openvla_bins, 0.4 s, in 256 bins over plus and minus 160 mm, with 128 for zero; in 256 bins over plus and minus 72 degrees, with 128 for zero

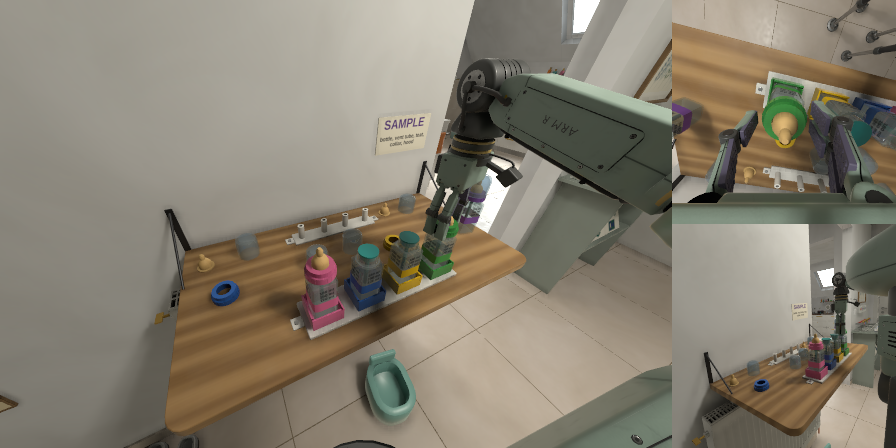R 232 -3 473, 0 82 57, -79 35 -50, 66. Base. Camera 407, 0 -82 -57

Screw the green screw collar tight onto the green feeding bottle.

128 128 129 128 98 107 140 128 128 128
